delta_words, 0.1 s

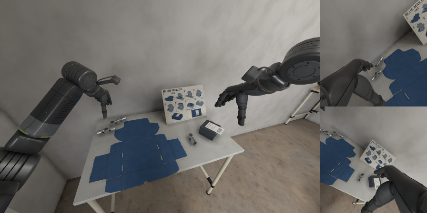R 260 229 330, 0 100 0, -21 0 98, 96, tips 15 -12 123, 21 106 124, 4 106 125, -13 107 122, -28 104 102. L -262 296 448, 0 100 0, 21 0 -98, 96, tips 15 12 123, 21 -106 124, 4 -106 125, -13 -107 122, -28 -104 102. Base. Head -12 30. Camera 624, 1 53 85, 100 -1 0

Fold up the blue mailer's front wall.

R right 1 tipaway 0 L right 1 tipaway 0 B510522487
